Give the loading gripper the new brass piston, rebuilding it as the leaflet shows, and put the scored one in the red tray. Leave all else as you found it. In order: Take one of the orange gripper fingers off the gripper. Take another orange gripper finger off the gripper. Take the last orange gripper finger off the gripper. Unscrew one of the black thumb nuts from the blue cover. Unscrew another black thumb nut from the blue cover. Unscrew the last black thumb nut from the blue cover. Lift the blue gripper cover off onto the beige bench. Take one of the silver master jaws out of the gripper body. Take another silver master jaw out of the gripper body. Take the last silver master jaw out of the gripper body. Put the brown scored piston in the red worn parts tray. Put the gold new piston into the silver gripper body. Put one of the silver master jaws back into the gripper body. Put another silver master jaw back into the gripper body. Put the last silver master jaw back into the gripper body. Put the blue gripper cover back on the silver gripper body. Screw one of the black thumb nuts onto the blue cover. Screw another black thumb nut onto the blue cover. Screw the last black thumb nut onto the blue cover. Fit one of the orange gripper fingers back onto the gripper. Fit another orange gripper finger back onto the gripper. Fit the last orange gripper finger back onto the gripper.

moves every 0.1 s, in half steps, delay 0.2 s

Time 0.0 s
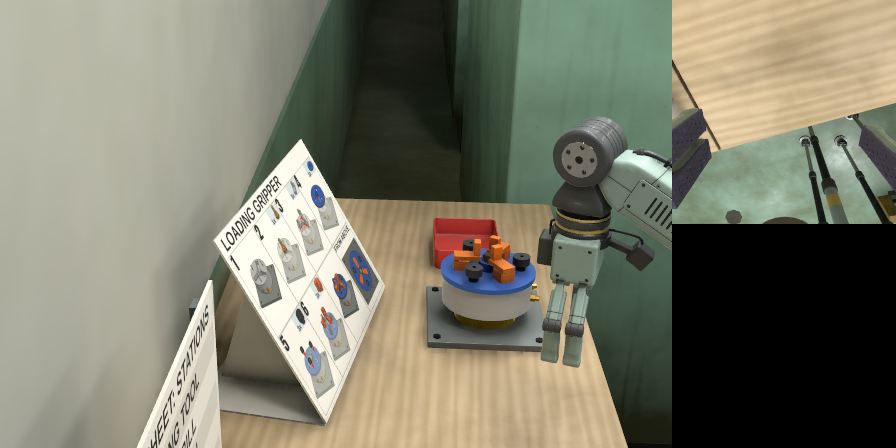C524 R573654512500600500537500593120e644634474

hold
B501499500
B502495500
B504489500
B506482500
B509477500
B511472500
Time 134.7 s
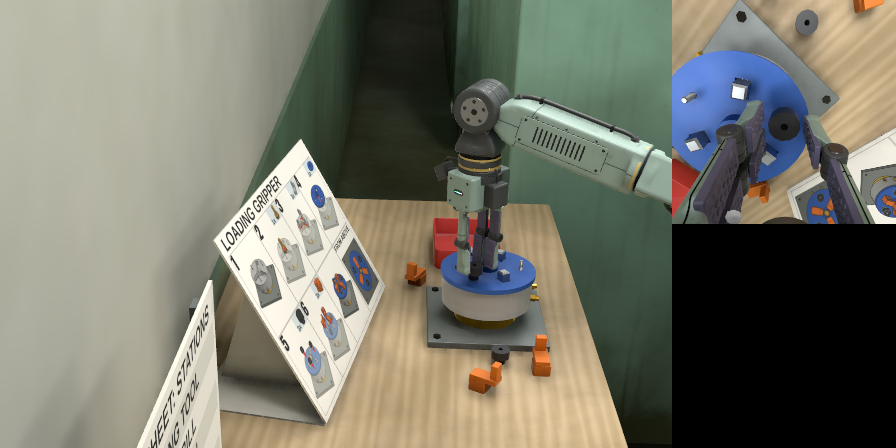C524 R554664590500600499416500446034e634627556

R500500500500616500500e502500499
R500500500502614499500e500502500
R500500500502616499500e502498499
R500502500500614500500e502498499
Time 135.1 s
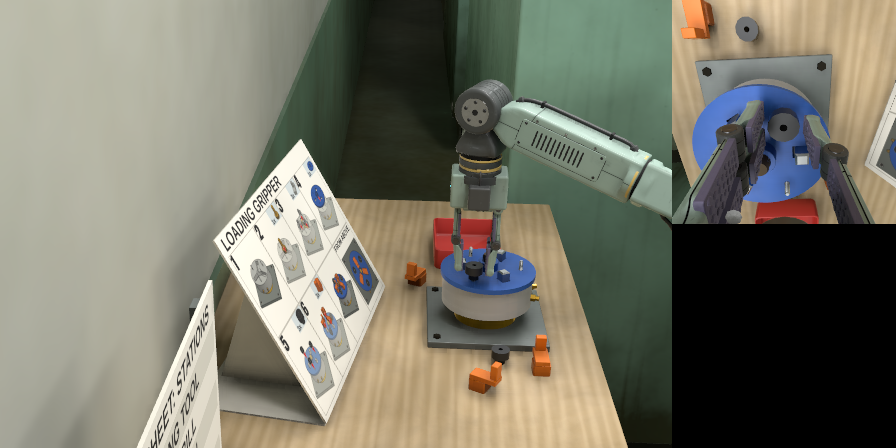C524 R554664590499600499403500524034e633632555

R500500500500614500500
R500500500500616500500e500500500
R500500500500614500500e503494501
R502498499500614500500e500498500
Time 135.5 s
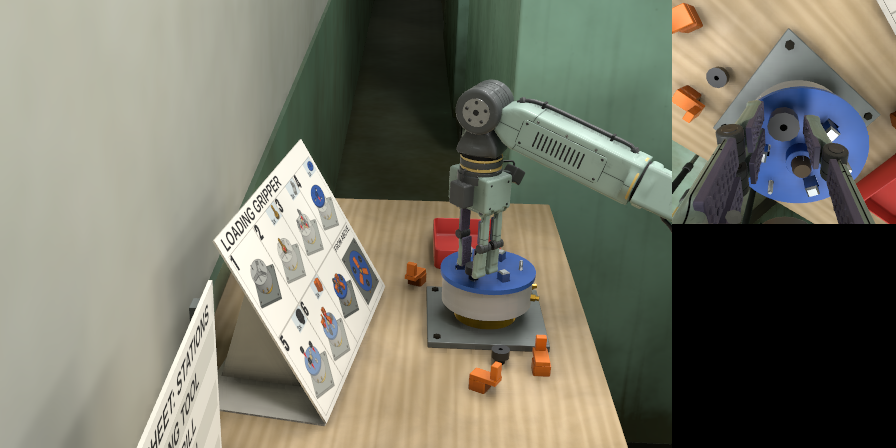C524 R554664590499600500452499587034e632632555

R500500500499616498500e500500500
R498502501500616500500e498502501
R500500500500616500500e501496502
R500500500500614500500e501494502
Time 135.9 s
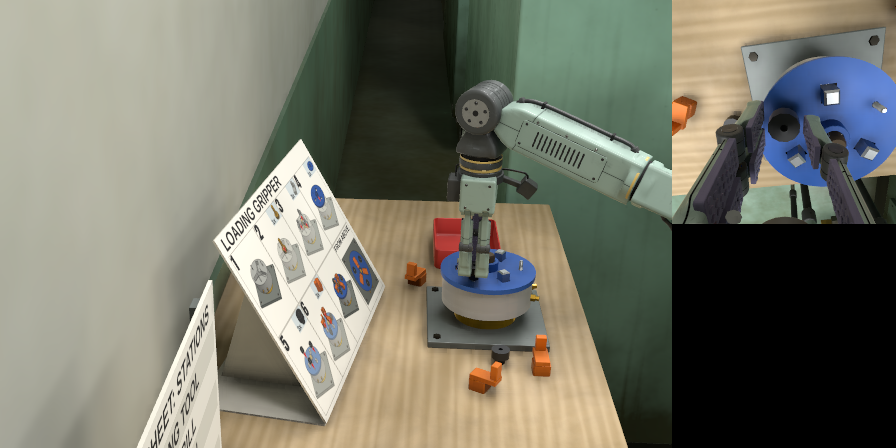C524 R554664590500600500531500595034e633632555

R500500500500614500500
R500502500500614500500e500500500
R500502500500616500500e501494502
R502498499500614500500e498498501
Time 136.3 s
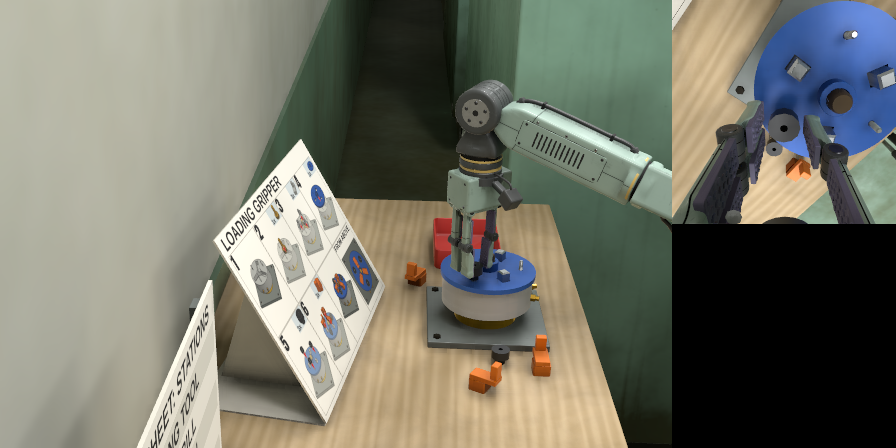C524 R554664590500600501591500542034e632632555

R500500500501616497500e498500501
R500502500499614498500e496502501
R500500500500618500500e501496502
R501500502500616500500e503496501
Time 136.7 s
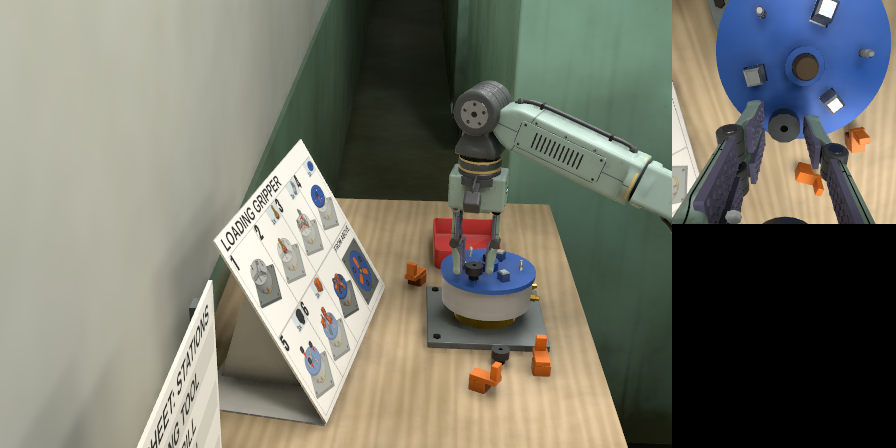C524 R554664590501600501593500463034e632632555

R500500500500614500500e497506499
R500500500500614500500e500498500
R500500500502614499500e500498500
R500500500500610500500
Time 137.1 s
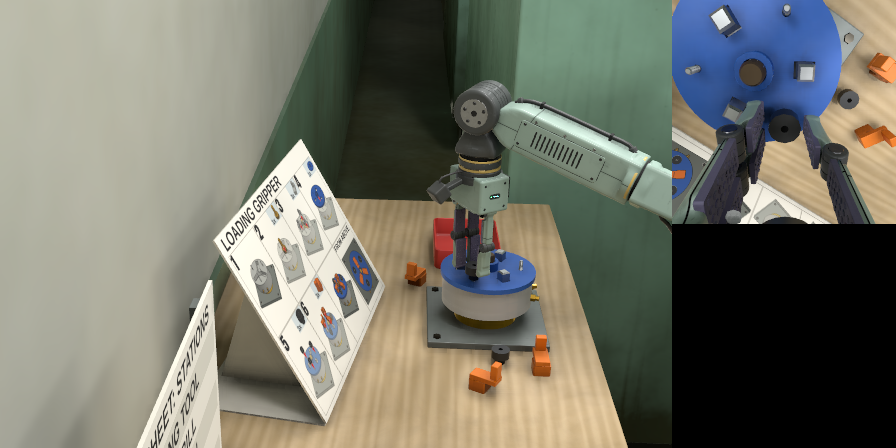C524 R554665590500600500536500407034e632632555

R500502500500568500500e497514497
R500502500500528500500
R500498500
R500498500500500500483
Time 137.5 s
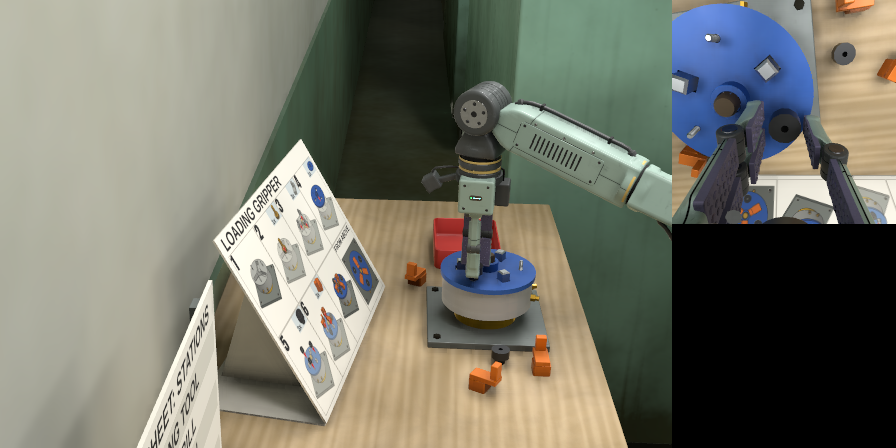C524 R554665590500600500475500403034e632634555

hold
hold
hold
hold
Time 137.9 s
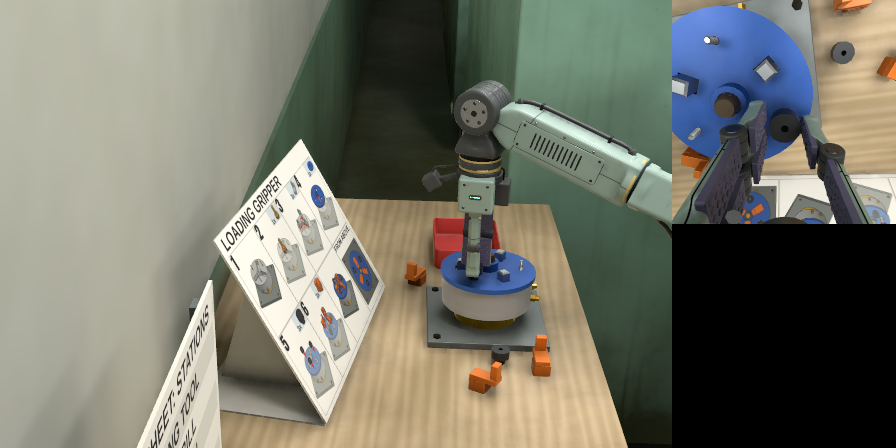C524 R554665590500600500475500403027e632633555

hold
hold
hold
R500500500500492500500
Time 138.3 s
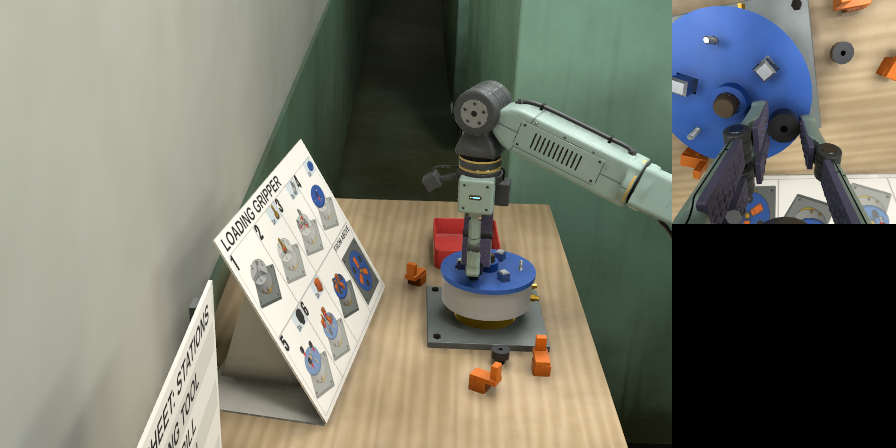C524 R554665590500600500475500403026e632633555

R500500500500456500500e505488503
R500500500500416500500
R500500500500394500500e510474505
R500500500500388500500
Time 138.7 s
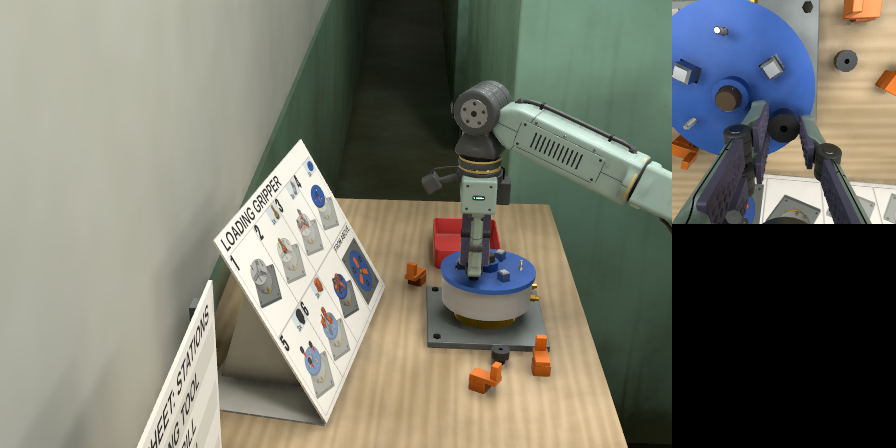C524 R554665590500600500495500400026e632632555

R501500502500386500500e513470507
R500498500500388500500e508484504
R500498500498388501500
R500498500498386501500e500500500
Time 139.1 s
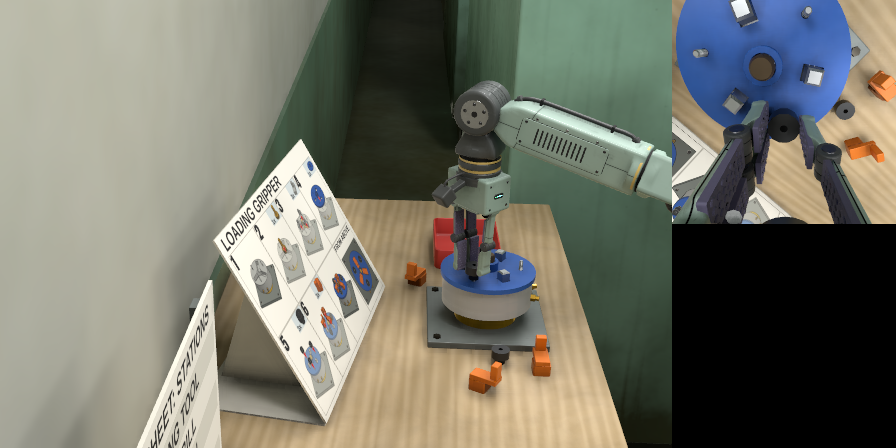C524 R554665590501600501567500426026e634627556

R500498500498388501500e497504499
R500498500500390500500
R500498500500386500500e500500500
R500498500498388501500
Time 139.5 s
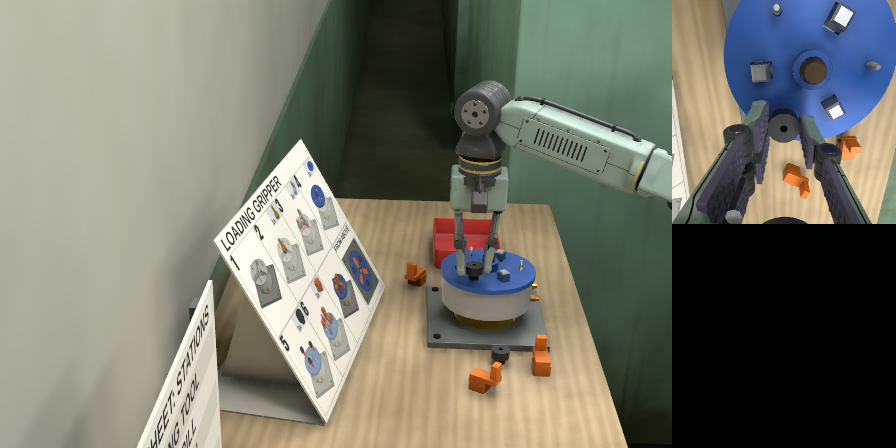C524 R554664590500600501600500497026e635627556

R500498500498388501500e498502501
R500498500498390501500
R500498500498388501500e501494502
R500498500498388501500e497502499
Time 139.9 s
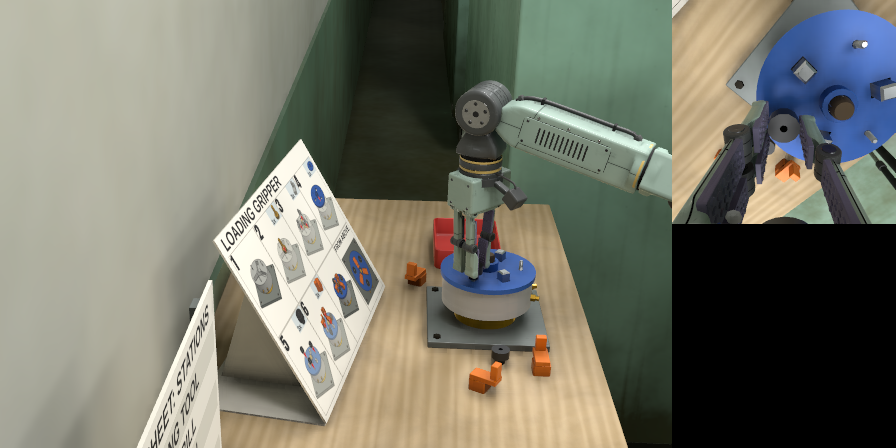C524 R554664590500600501572500569026e635626556

R500496500498388501500
R500496500498386501500e498502501
R500496500498388501500
R500496500498396501500e499498503
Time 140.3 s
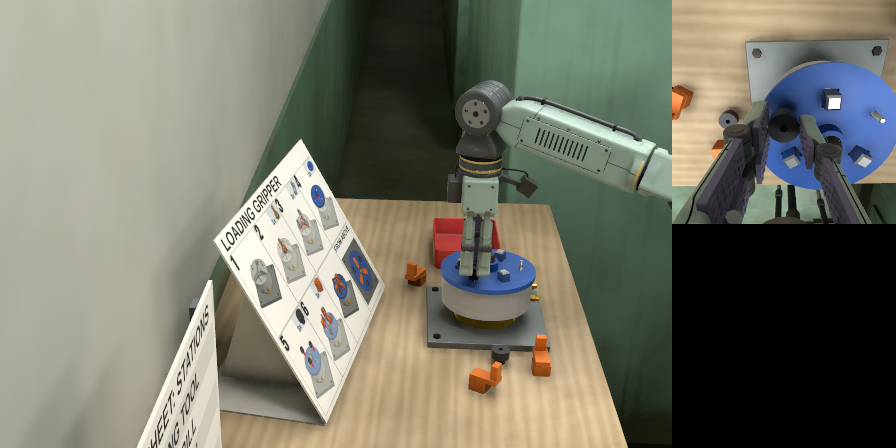C524 R554664590500600501500499600026e635626556

R500496500498434501500
R500500500500474500500
hold
hold
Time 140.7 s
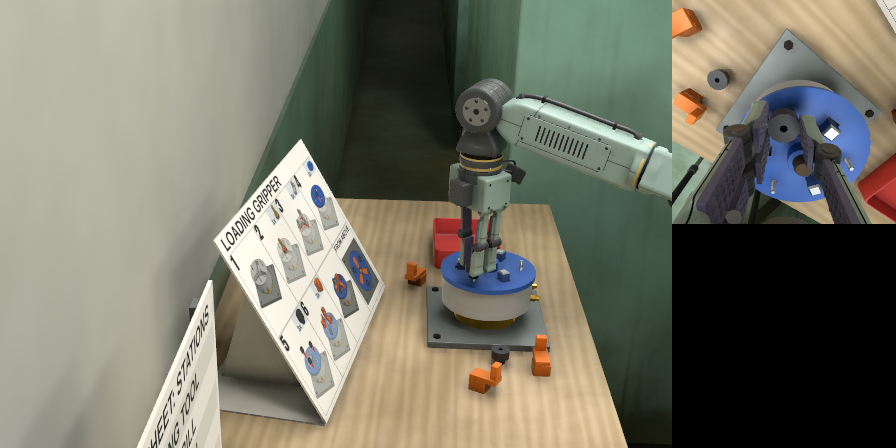C524 R554664590499600500445500584026e635626556

R500488500
R500476500
R501468502e490502503
R501470502e489504504
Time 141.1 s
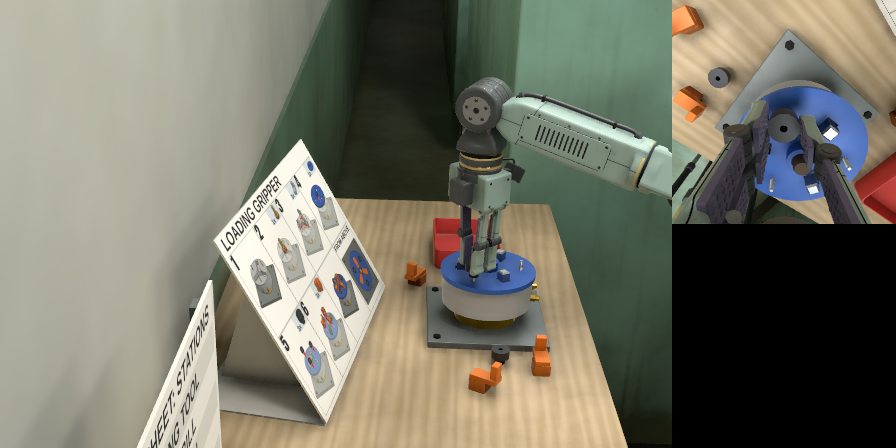C524 R554663590499600500443500582026e635626556

R500482500
hold
hold
hold
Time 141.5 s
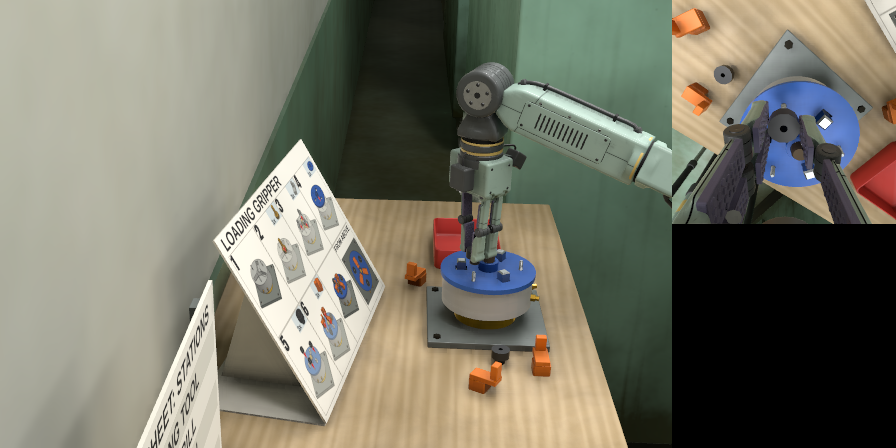C524 R554658590500600500443500582026e633626557

R487496500
R471492501
R444500501
R421514502
R411540503500502500500e431518541
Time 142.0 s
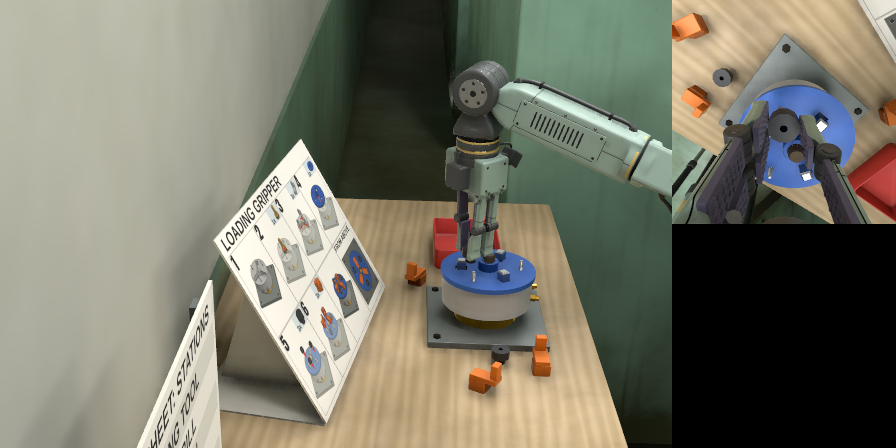C524 R553657590500600500443500582026e631626559

R413564502e439530534
R433586500499502503500e455540518
R454596500e473546502
R473596500499502503500e489546491
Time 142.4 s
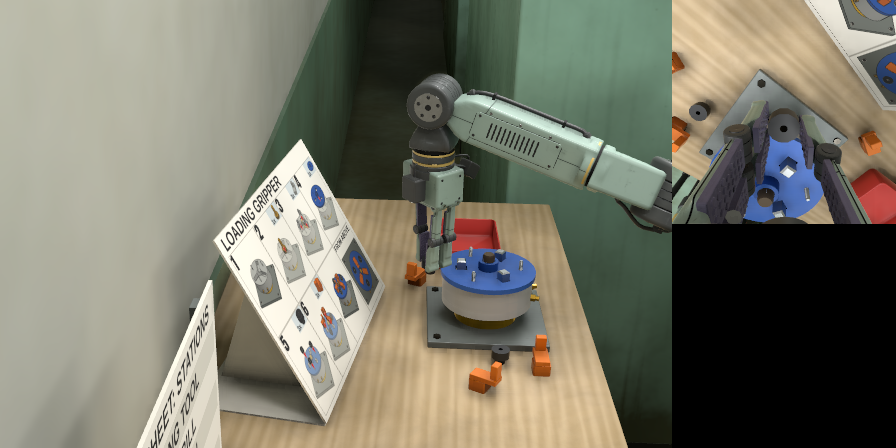C524 R535664590501600500444500583026e617630567

R486586502e498544486
R496566501e502534487
R500544500e503522491
R499522498e503510495
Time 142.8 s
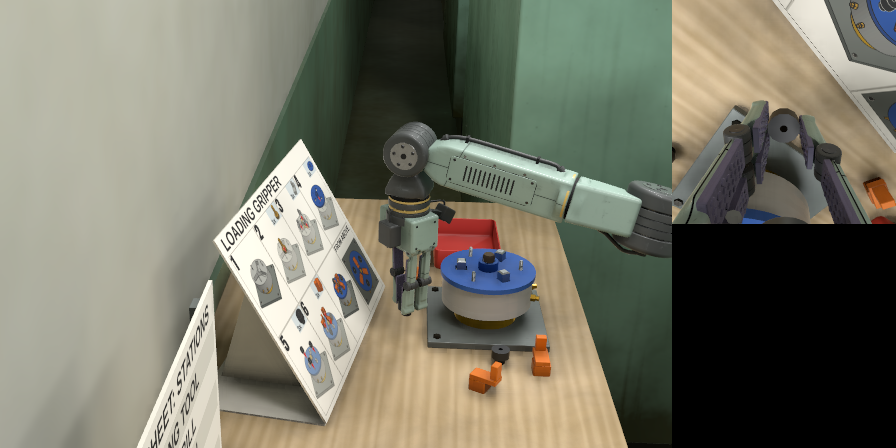C524 R528683590500600500445500583026e613639566

R502514499500500500515
R500506500500500500510
hold
hold
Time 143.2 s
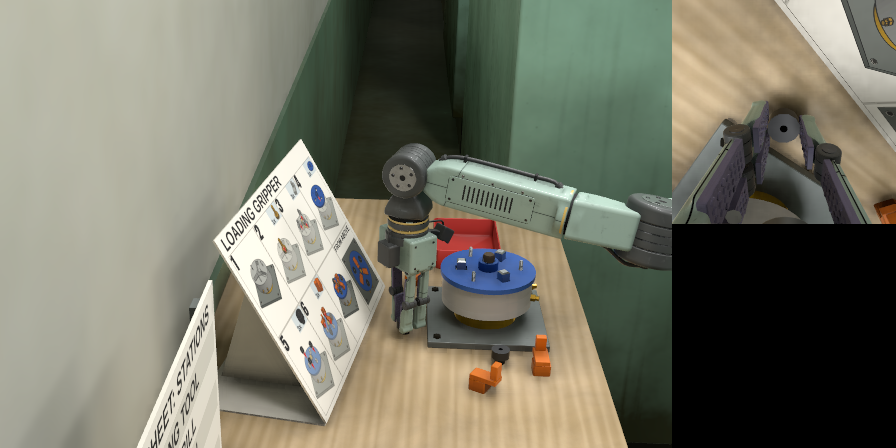C524 R528689590500600500445500583026e614642565

hold
hold
R500486500
R502470499500500500503
R503442501500502500500
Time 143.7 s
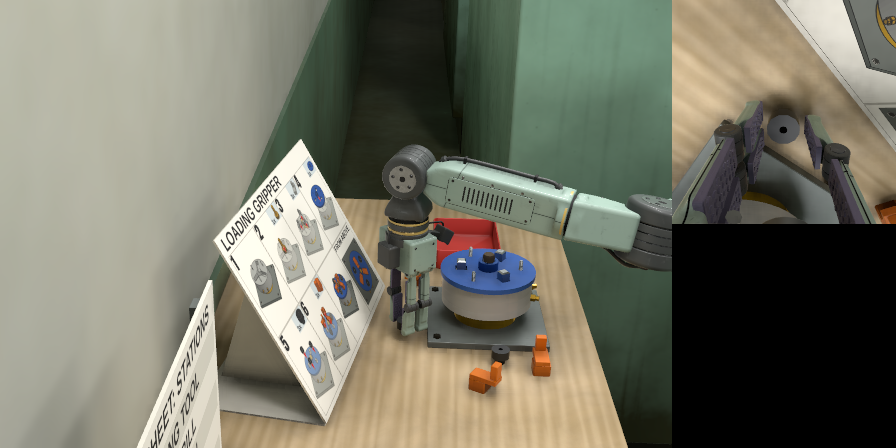C524 R528690590500600500445500583036e614642565

R507420502500506500500e502458514
R516402505500508500500e508452512
R530400509500508500500e515450508
R547406515500508500500e529452497
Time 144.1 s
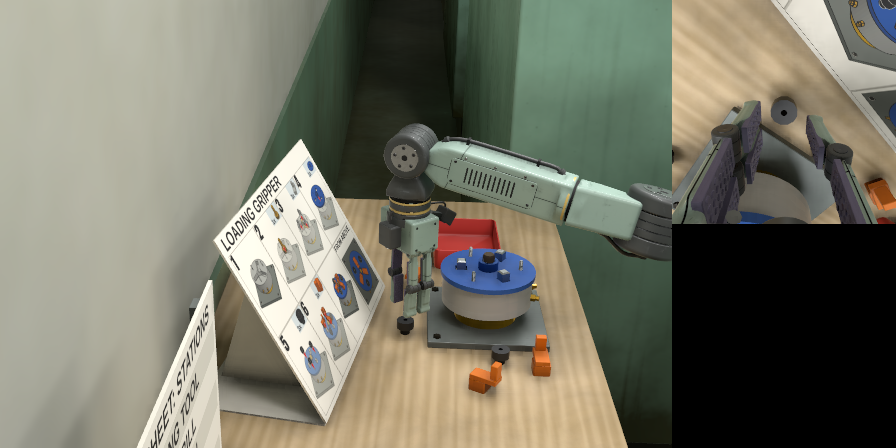C524 R529679590499600500447500584039e614637567

R565424519500506500500e541460485
R584448526499506498500e554470472
R593474529501506497500e560484464
R593500529501508497500e561498460
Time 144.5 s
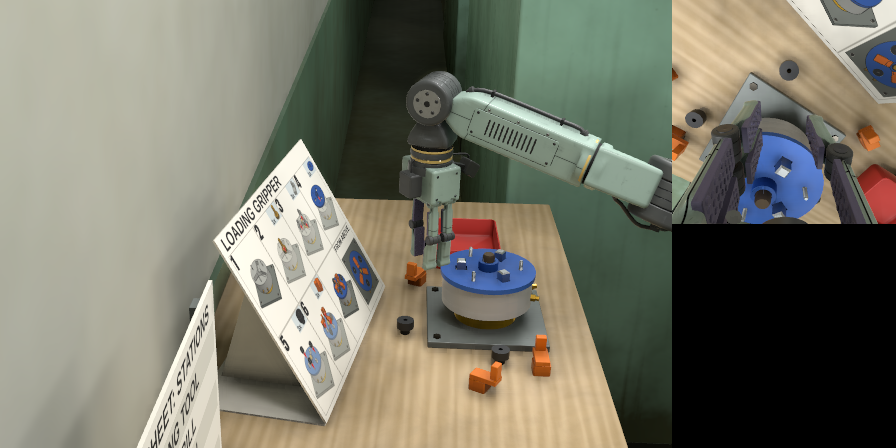C524 R536662593499600500451500587039e620627566

R588514527501508497500e557506461
R562522518
R535522512501502497500
R514516506
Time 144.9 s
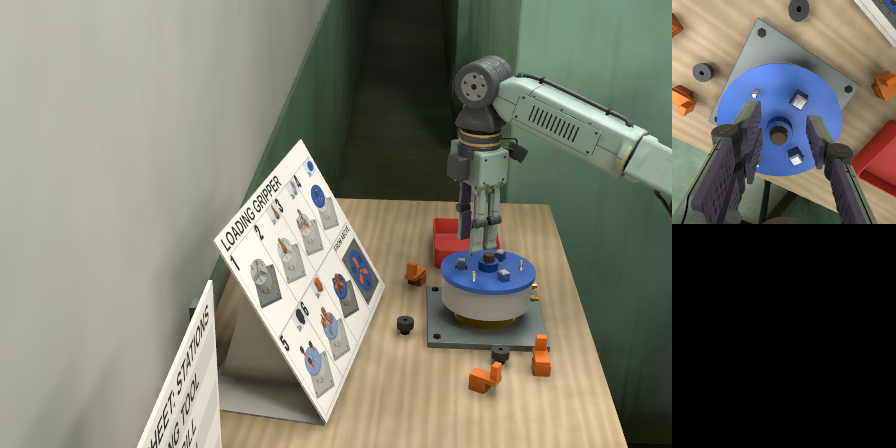C524 R557658599499600499456500590039e632625558

hold
hold
R500500500
R500502500
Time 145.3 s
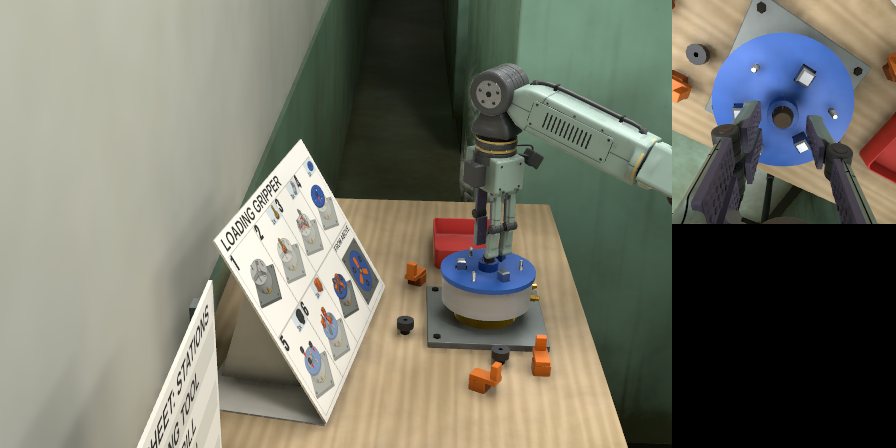C524 R561661601500600500457500590039e635627556

R500510500
R500520500
R500530500
R500534500
R500530500
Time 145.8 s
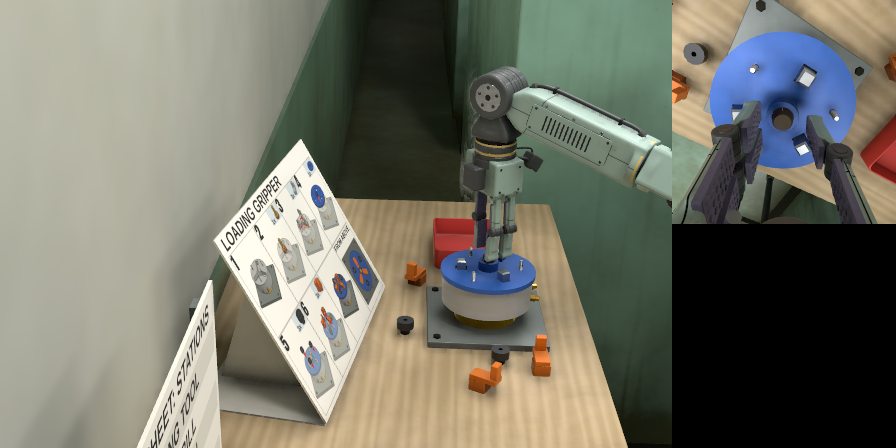C524 R561662601500600500457500590039e635628555

R500520500
R502510499
hold
hold
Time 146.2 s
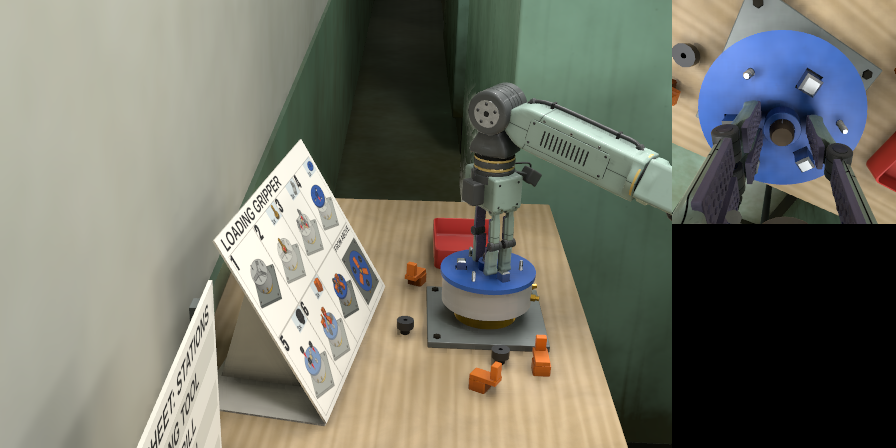C524 R561669601500600500456500590039e635631554

R500500500501502502482
hold
R499500498500500500500
hold
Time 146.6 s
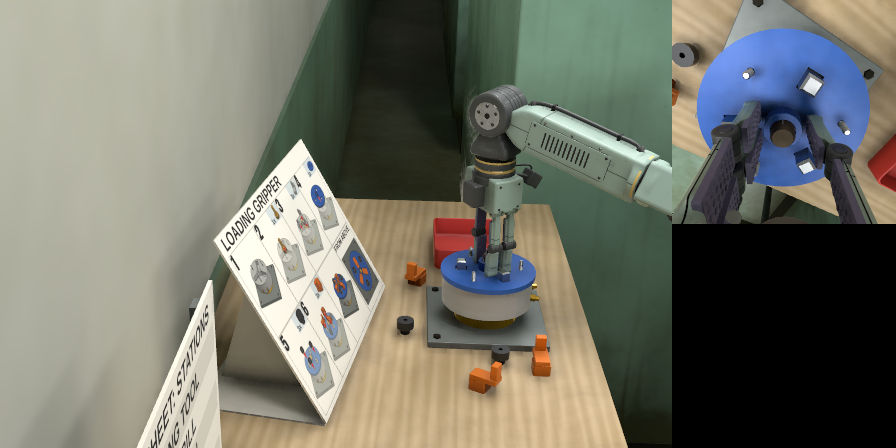C524 R562669601500600500457500590039e635632554

hold
hold
hold
hold
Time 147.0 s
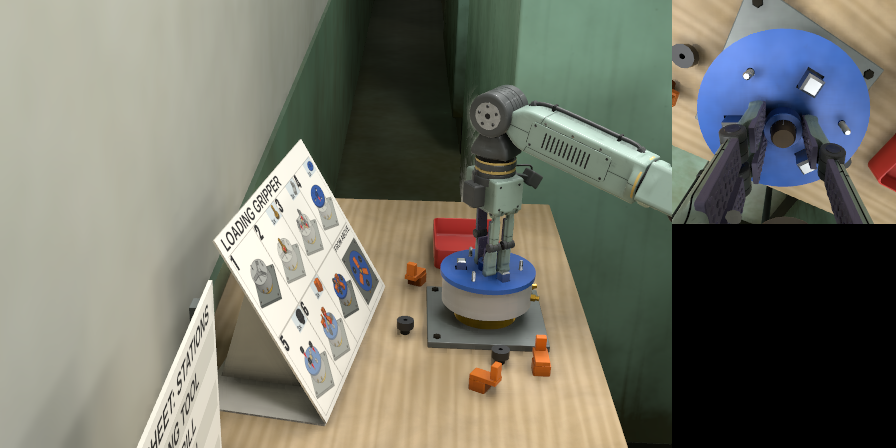C524 R562669600500600500457500590031e635632554

hold
hold
R500488500e501490504
R500476500e502480508
R500462500
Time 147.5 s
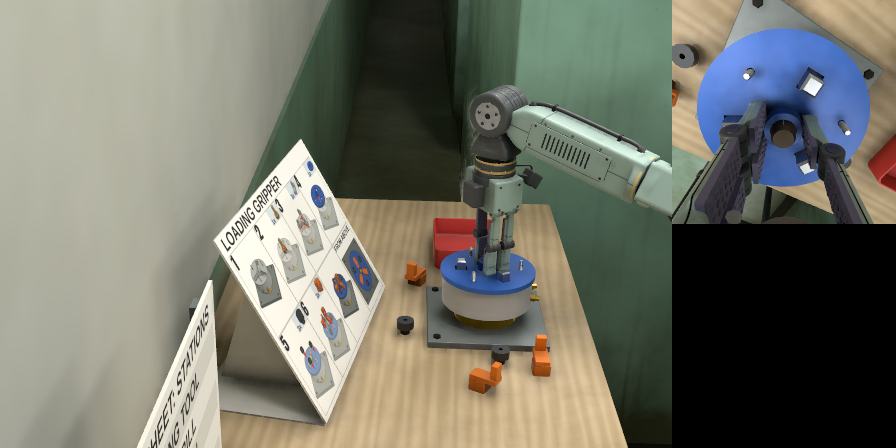C524 R562669600500600500457500590030e635632554

R500456500
R500458500
R501464502
R501478502
